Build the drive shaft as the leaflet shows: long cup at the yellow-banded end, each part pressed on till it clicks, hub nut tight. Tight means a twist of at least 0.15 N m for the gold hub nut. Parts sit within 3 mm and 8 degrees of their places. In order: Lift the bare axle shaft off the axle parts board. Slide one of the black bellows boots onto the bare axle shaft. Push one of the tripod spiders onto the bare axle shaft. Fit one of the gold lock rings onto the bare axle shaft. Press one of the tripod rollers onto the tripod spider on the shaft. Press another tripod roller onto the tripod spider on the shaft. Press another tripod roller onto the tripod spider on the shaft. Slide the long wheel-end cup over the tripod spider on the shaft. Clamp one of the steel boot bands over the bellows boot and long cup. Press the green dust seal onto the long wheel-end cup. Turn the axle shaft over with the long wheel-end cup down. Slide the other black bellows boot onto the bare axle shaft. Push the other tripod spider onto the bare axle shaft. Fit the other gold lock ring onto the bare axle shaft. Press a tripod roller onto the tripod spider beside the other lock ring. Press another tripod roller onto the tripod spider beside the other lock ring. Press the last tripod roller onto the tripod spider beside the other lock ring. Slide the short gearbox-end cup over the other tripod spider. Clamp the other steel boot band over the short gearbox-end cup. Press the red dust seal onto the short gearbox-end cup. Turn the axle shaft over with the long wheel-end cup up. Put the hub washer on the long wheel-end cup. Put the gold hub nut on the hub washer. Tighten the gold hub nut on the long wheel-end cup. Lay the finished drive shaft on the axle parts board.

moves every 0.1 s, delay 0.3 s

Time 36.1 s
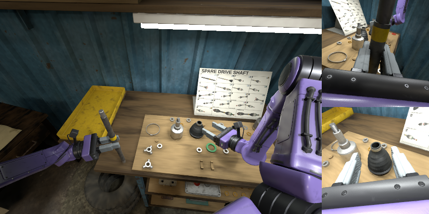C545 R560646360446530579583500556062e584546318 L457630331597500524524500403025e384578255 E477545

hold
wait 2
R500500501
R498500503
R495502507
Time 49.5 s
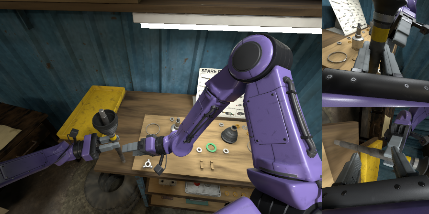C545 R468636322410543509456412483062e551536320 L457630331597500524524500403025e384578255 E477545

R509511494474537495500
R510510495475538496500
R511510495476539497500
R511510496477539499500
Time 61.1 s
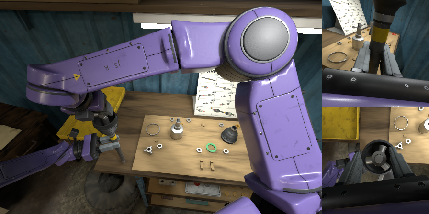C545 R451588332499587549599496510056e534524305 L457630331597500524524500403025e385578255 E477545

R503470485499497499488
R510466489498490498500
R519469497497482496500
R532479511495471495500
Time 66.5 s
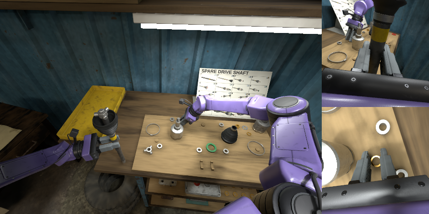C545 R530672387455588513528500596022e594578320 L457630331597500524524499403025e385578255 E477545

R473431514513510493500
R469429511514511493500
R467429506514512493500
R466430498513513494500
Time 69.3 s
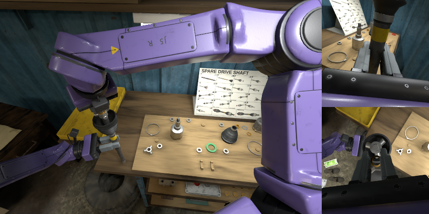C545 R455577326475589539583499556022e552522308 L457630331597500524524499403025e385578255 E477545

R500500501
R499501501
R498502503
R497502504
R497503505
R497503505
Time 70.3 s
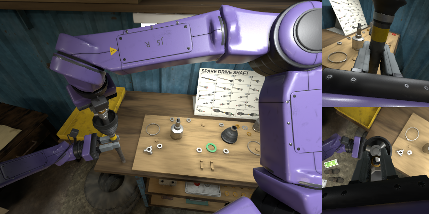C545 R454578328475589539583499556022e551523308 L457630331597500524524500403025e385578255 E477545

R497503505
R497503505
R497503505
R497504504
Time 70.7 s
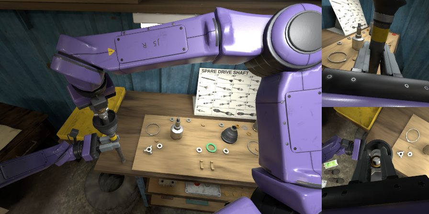C545 R452579330475589539583499556022e550524309 L457630331597500524524500403025e385578255 E477545

R498504503
R499504501
R500503500
R500504500
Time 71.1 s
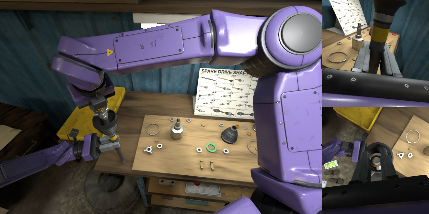C545 R451580332475589539583499556022e549525310 L457630331597500524524500403025e385578255 E477545

R500505500
R500506500
R500507500
R500506500
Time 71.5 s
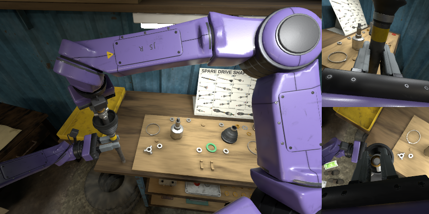C545 R451582332475589539583499556022e548525310 L457630331597500524524500403025e385578255 E477545

R501507500
R501510500500500500500
R500512501
R500514502
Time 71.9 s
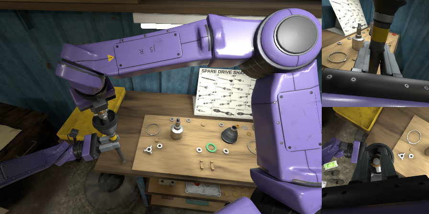C545 R451583332475589539583499556022e548525311 L457631331597499524524500403025e385578255 E477545

R500514502
R499501502 L499501501
hold
hold
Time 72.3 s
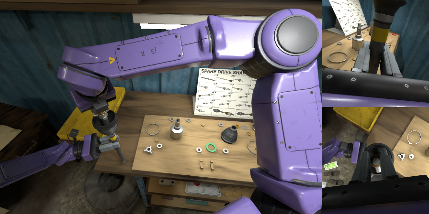C545 R451584332474588540583499556022e548526311 L457631331597499524524500403025e384578256 E477545

hold
hold
hold
R501501501500501500516
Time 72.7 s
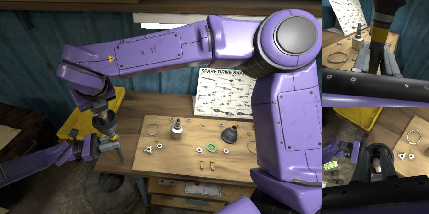C545 R451583332474589539583499556022e548526311 L457630331597499524524500403025e385578255 E477545

hold
hold
hold
R500498499
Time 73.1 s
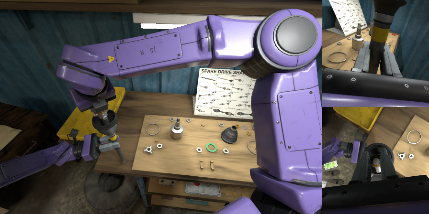C545 R451584332474588539583499556022e548526311 L457630331597499524524500403025e385578256 E477545

R501494498
R503487495
R508476491500499500500
R514470491501495500508
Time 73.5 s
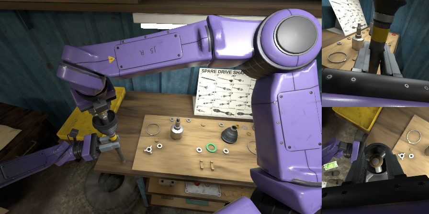C545 R451584332475589539583499556038e548526311 L457630331597499524524500403025e385578255 E477545

R522475499502487500500
R530487512503477500500
R539503526504467501500
R547516535504463502500
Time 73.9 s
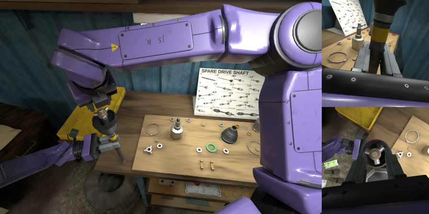C545 R454577330474588539582499557038e552523309 L457630331597499524524500403025e385578255 E477545

R554526537504463503500
R559532533503466504500
R561536526502471505500
R562539520502476506500
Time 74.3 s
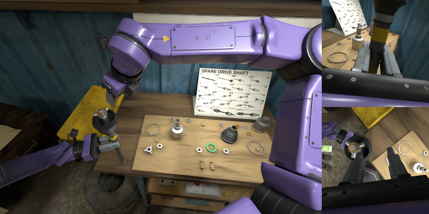C545 R468577338459586530553496585046e571530313 L457630331597499524524500403025e385578255 E477545

R562543515501482506500
R563545511501487506500
R563547507500491506500
R562549503500494506500
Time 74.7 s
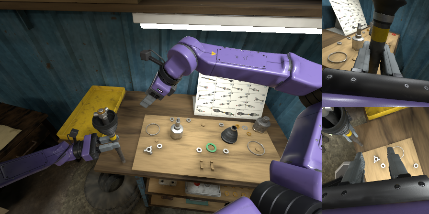C545 R490589347445582516522496598046e596550312 L457630331597499524524500403025e384578255 E477545

R561550499500497507500
R560551496500500507500
R560551494499502506500
R560552492499503506500
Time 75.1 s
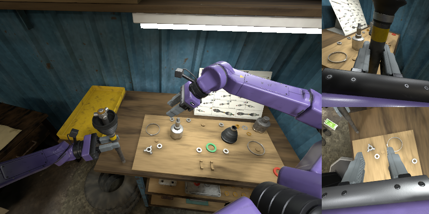C545 R512606350437577510511496599046e614569300 L457630331597499524524500403025e384578255 E477545

R559553490499505506500
R558553488500506506500
R557553486500507506500
R556553485500508506500e497517446
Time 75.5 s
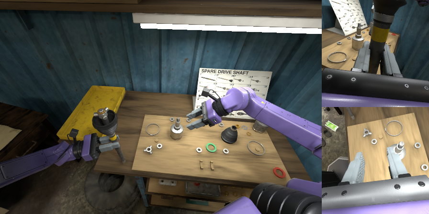C545 R533624347430571511513497599046e624586279 L457630331597499524524500403025e384578255 E477545

R553553486499508505500
R544552488499507505500
R528549493500505503500
R512541497500503502500
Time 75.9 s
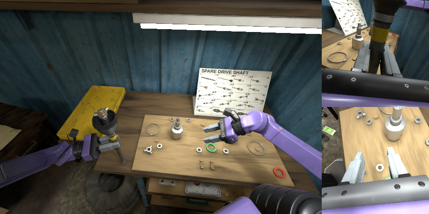C545 R553642342426564518522499597046e625596257 L457630331597499524524500403025e384578255 E477545

R501529500
R498517501
hold
R499503500
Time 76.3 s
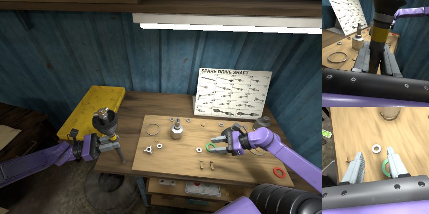C545 R562657340424561522528500596046e622601249 L457630331597500524524500403025e384578255 E477545

hold
hold
hold
R497502501
R494504502
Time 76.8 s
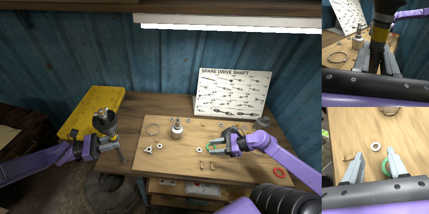C545 R562661340424561522528500596046e622602250 L457630331597499524524500403025e384578255 E477545

R486511504
R479517506
R474520507
R474520508500500499500
R478517506
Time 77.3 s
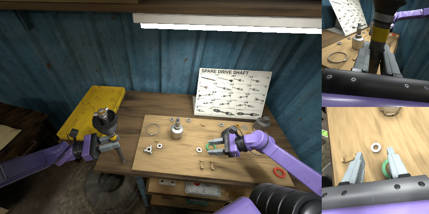C545 R560663341424561522528500596046e622603252 L457630331597499524524500403025e384578255 E477545

R483513505
R489508503
R494505502
R497502500
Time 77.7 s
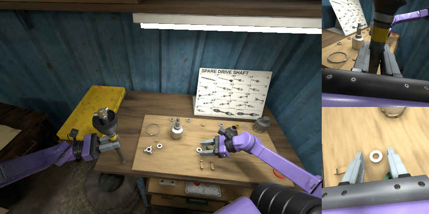C545 R552669343424562522528500596046e621606258 L457630331597499524524500403025e384578255 E477545

R499501500500500500460
R499500500500500500460
R500500500500500500468
hold
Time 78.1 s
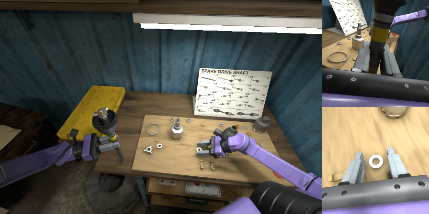C545 R548672344425562522528500596046e621607261 L457630331597499524524500403025e384578255 E477545

R500499500
R500496500
R499491500
R499479501501499500500
R497466501502497498500
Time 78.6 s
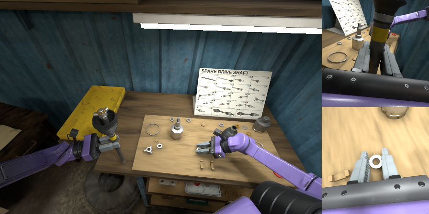C545 R548672344425562522528500596027e621607260 L457630331597499524524500403025e384578255 E477545

R491452502507491494500
R483443502512484489500
R475436503518477484500
R470434504522472481500
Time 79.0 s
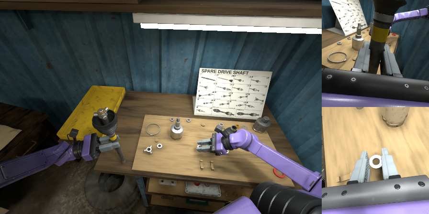C545 R548666344425562522527499596027e622604260 L457630331597499524524500403025e384578255 E477545

R467434503524469481500
R464435500524467481500
R462437498524466482500
R460439496524466483500
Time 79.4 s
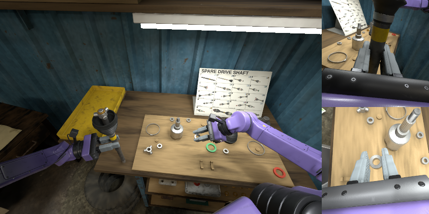C545 R539642345433572517496474596027e625595266 L457630331597499524524500403025e384578255 E477545

R458441494524465484500
R455444491524465484500
R452446488524464485500
R450448486525464485500
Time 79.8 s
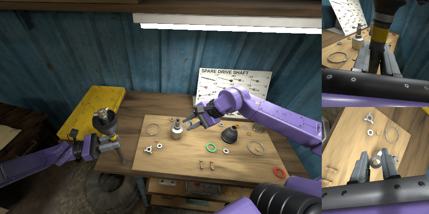C545 R526619344444582514451454574027e623584283 L457630331597499524524500403025e384578255 E477545

R447450484525465486500
R444452482525465486500
R441455479525467486500
R439457478526468487500
